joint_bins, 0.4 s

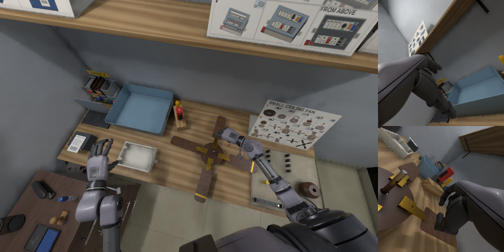R joints -19 28 105 73 -32 -69, 421 -304 118, 47 11 -88, 62 66 41, 8, tips 15 30 109, 22 62 110, 5 44 74, -11 40 66, -27 37 59. L joints -25 17 131 12 -23 4, 448 280 328, 70 -12 -71, -70 12 -71, 96, tips 15 12 123, 26 -105 124, 5 -106 125, -16 -106 122, -40 -102 103. Torso joints 625. Base. Head -18 66. Camera 217 -18 915, 39 -13 -91, -31 -95 0

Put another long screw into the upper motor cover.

123 136 134 81 121 212 17 128 128 128 128 128 128 128 128 128 128 128 128 128 128 128 128 128 128 128 128 128 255 128 128 128 128 128 128 128 128 128 128 128 128 128 128 128 128 128 128 128 128 128
